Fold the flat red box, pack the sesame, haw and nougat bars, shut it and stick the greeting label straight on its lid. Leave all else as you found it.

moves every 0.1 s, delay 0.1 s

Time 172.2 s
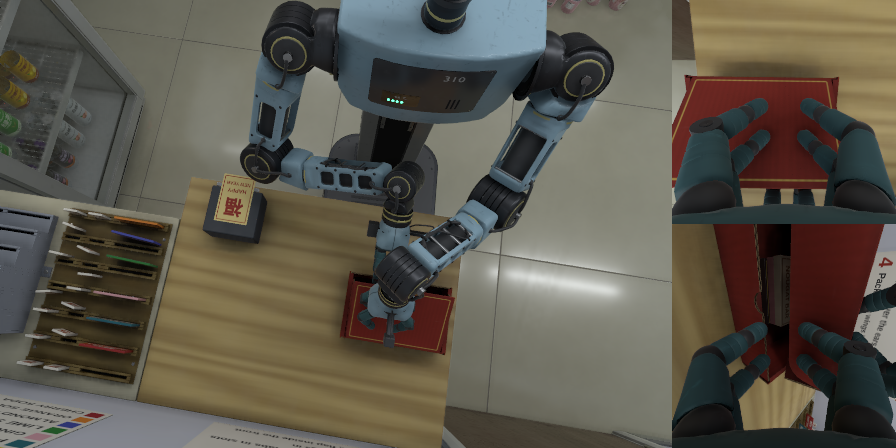C578 R523743275488567427490426434028t519477631i519521631m481521631r481477631e460728338 L521733252495595470401500516030t519523631i519477631m481477631r481523631e578718309

R501515506496501501500 L501514509502500500500m500499500
R501515507493500501500i500505501m500505501 L501515508504500499500
R501514507491500501500m500505501 L501515507505500499500r500502500
R500512508491500501500m500506501 L501514506506500499500
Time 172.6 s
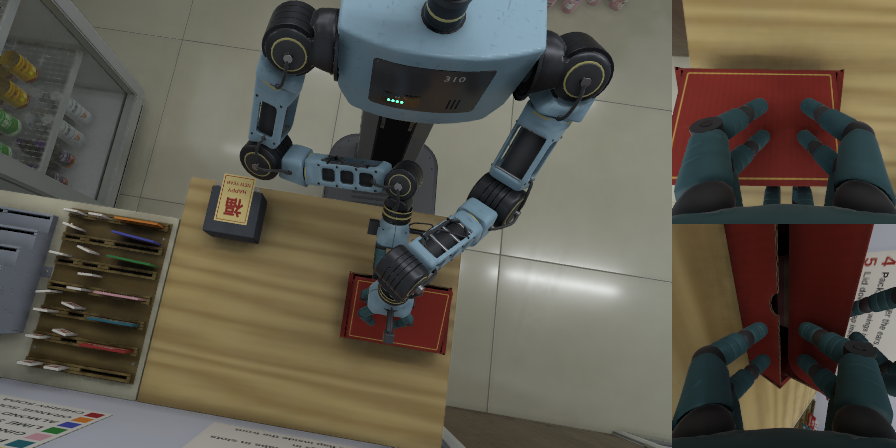C578 R524748277487563424490422438029t519477631i519522631m481522631r481477631e460729340 L522737254496596472401500516030t519523631i519477631m481477631r481522631e578719311

R498506510493500501500i500505501 L501514505505500499500m500500501r500503501
R496501513i500506501 L501515504505500499500r500503501
R494498515 L501516504504500500500
R493497516m500505501 L501516503504500500500
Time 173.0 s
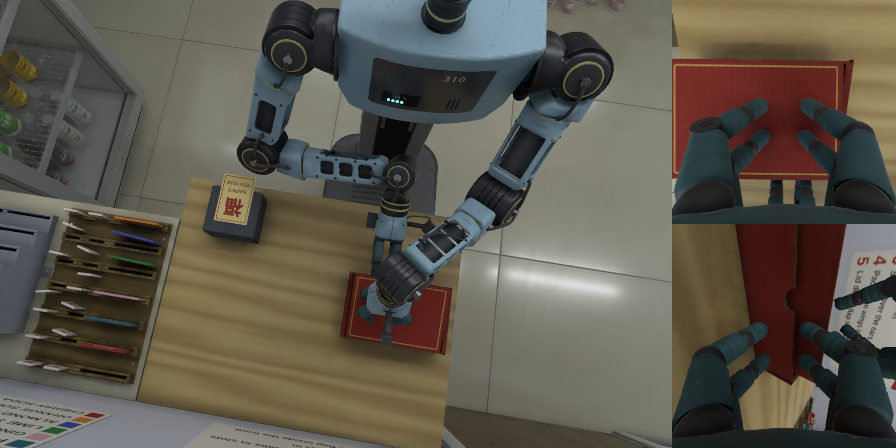C578 R523750281487557419491418444032t519477631i519525631m481525631r481477631e457730344 L522742256497598478401500516030t519523631i519477631m481477631r481523631e577720311

R492497516i500501500m500501500 L501516503504500500500
R493497516i500497499m500497499 L501515502504500499500
R495498512 L501510502
hold
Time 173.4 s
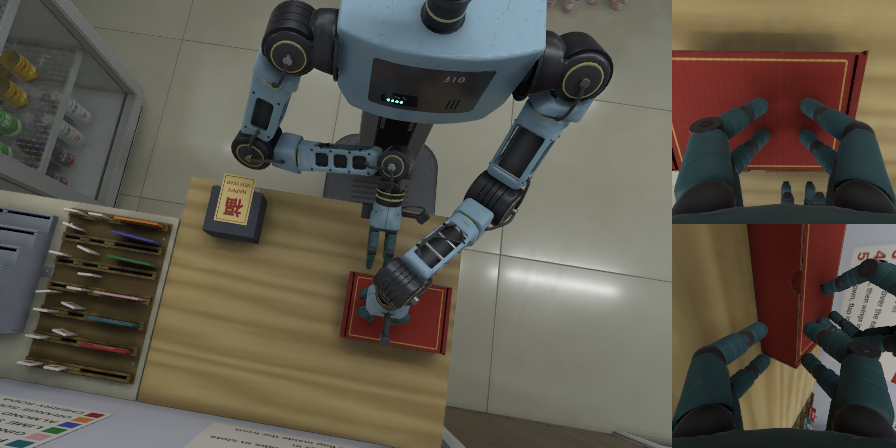C578 R520749286487557419491418444032t519477631i519525631m481525631r481477631e454730347 L522747256497598483401500516030t519523631i519477631m481477631r481524631e577721312

Ri500498500m500498500
hold
R501499500 Lm500499500r500501500
Lr500499500
hold
Lm500499500
R501500500
L501502501
Lr500499500
hold
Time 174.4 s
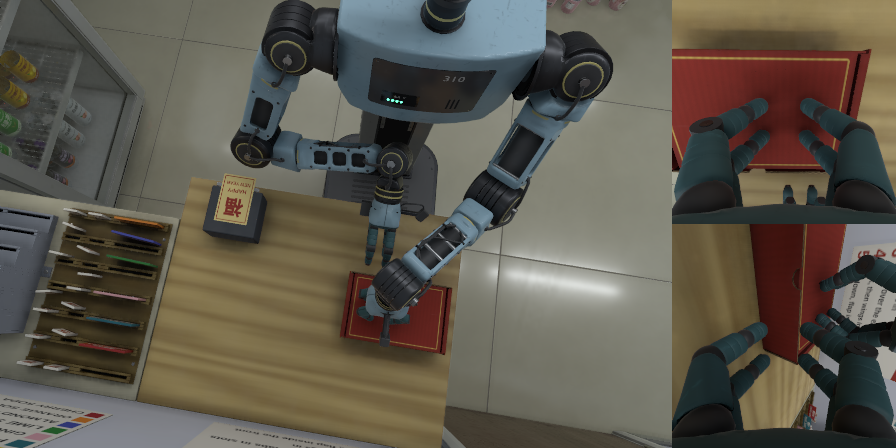C578 R520749286487557419491418444030t519477631i519523631m481523631r481477631e454730347 L522747256497599483401500516030t519523631i519477631m481477631r481524631e577721312

hold
R489498519495500501500t500504500i500495500m500495500r500505500e485496508 L501498501
R477496538490500502500e471492520 L501494500r500498500
R468495554486500502500t500504500i500495500m500495500e461488530 L500490499
R465495558485500502500t500504500i500496500m500496500r500504500e462485533 L499487499r500499500
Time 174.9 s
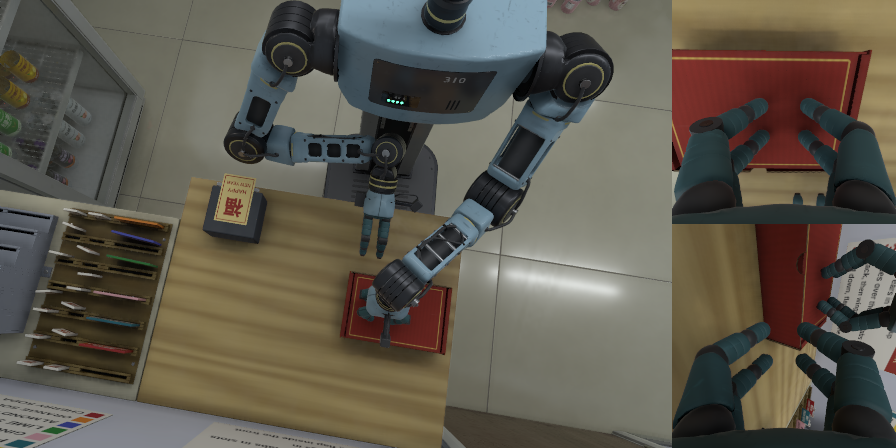C578 R516748293486552415492414449023t519480631i519520631m481519631r481481631e450729350 L522746256497599483401500516030t519523631i519477631m481477631r481523631e577720312

R465496558485501502500t500503499i500495498m500494498r500505498 L500486499
R465496556485501503500t500503500i500498500m500498500r500502500 L501488499r500501500
R463495553487501503500t500504499i500492498m500492498r500507498 L501491499
R460495551488501503500t500501501i500500501m500501501r500500501e467471538
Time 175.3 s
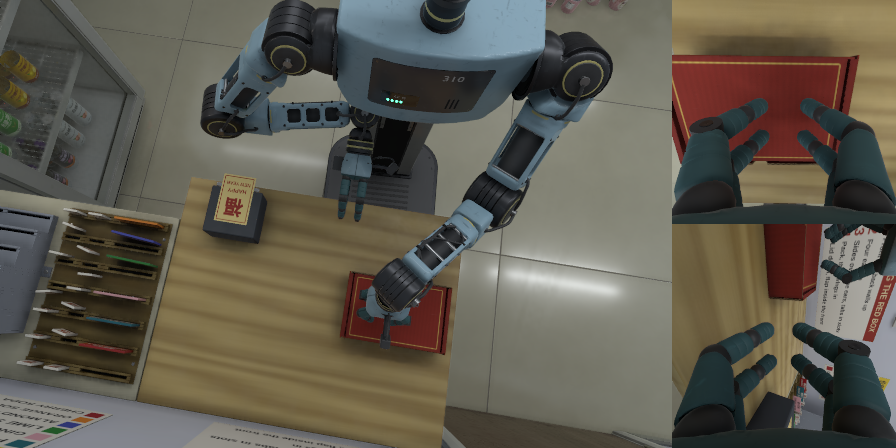C578 R503746313485536408494407465016t519484630i519516630m481515630r481484630e437723361 L522742255498598483401500516030t519523631i519477631m481476631r481523631e576719311

R455495547491501502500t500503499i500495498m500494498r500505498
R451495543493501501500t500499501i500503501m500503501r500497501
R448495540495501501500m500503501
R446495537496501501500
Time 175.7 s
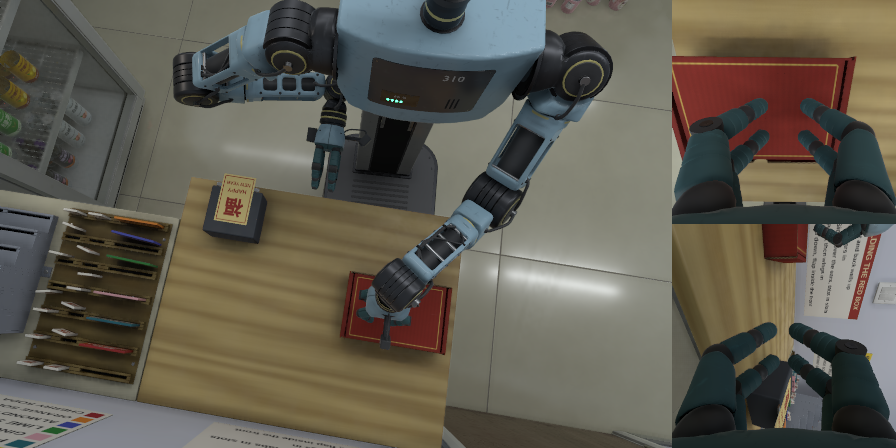C578 R485744330485526405495403474013t519485631i519514630m481514630r481486630e422707375 L521741255498598483401500516030t519523631i519477631m481476631r481523631e576718310

R445495535
R443495531498501501500
R441496526498501501500
R438496519
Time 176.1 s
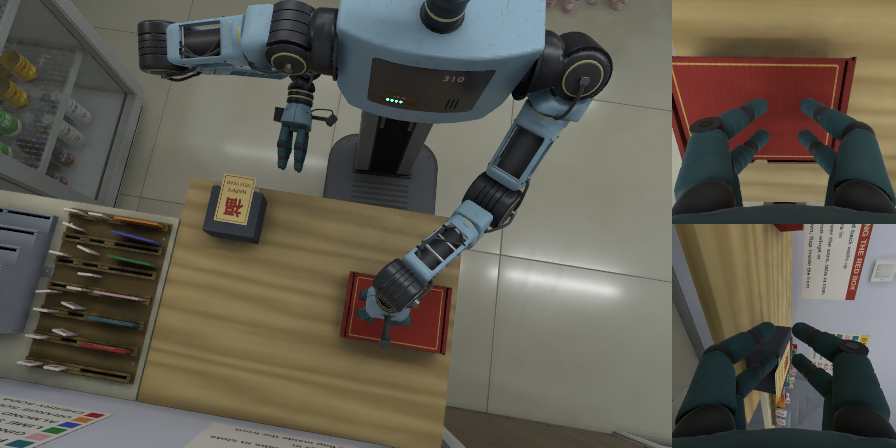C578 R468743340484524404496403476015t519484631i519515631m481516631r481484631e415692378 L522741255498598483401500516030t519523631i519477631m481476631r481523631e576718310

R437496515
R439496512
R457497509
hold
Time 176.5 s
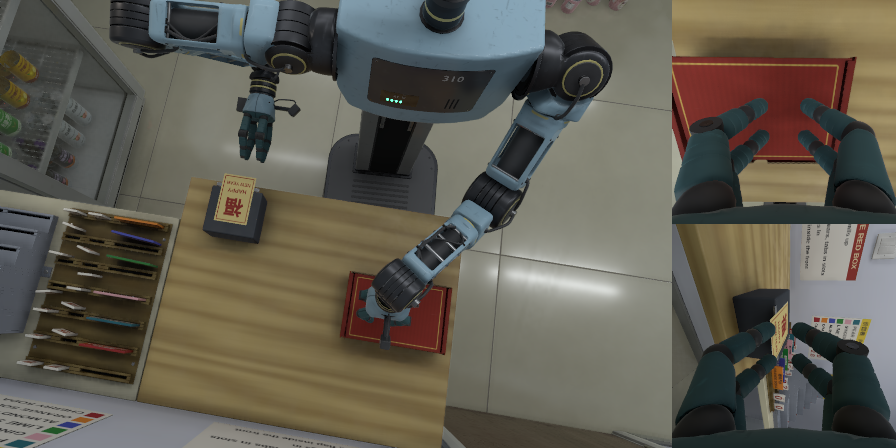C578 R447742344484523404496403477015t519484631i519516631m481516631r481484631e412672379 L522741255498598483401500516030t519523631i519477631m481476631r481523631e576718310

R494499502
hold
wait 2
R501499501
L502499501
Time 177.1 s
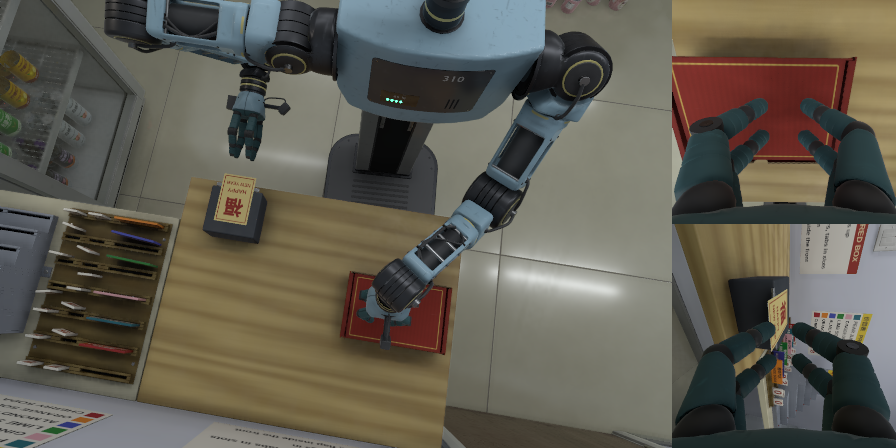C578 R444742345483523404496403478015t519484631i519516631m481516631r481484631e412668379 L522741255498598483401500516030t519523631i519477631m481476631r481523631e576718310

L503500500
hold
hold
L501499501
hold
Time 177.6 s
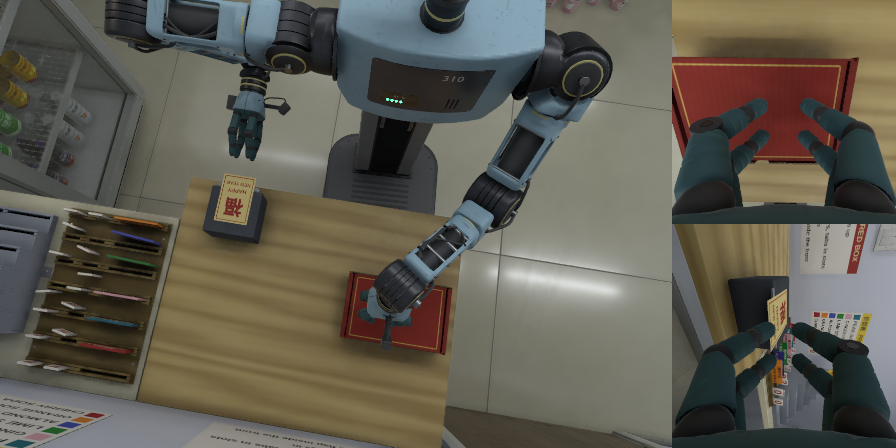C578 R444742345483523404496403478015t519484631i519516631m481516631r481484631e412668379 L522741255498598483401500516030t519523631i519477631m481476631r481523631e576719310

hold
R500509494495500501500 L504492490501500500500e501491490
R499517487490500502500 L508486479
R498521482487500502500 L511480469502500500500
R498517481489500502500 L511479467
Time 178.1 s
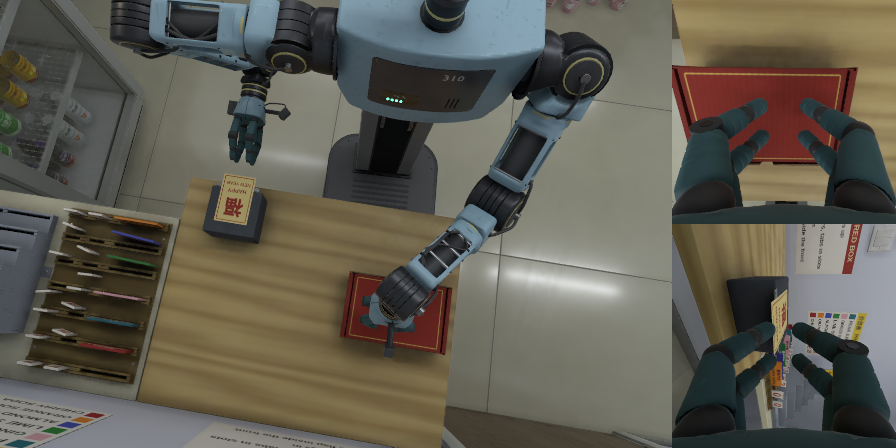C578 R443746342483513402498401487015t519484631i519516631m481516631r481484631e412676379 L524738249498599484401500516030t519523631i519477631m481476631r481523631e576714306

R498511482492500501500 L511478467502500500500
R499505483 L510479470
R499502484498500500500 L508485479
R499500485499500500500
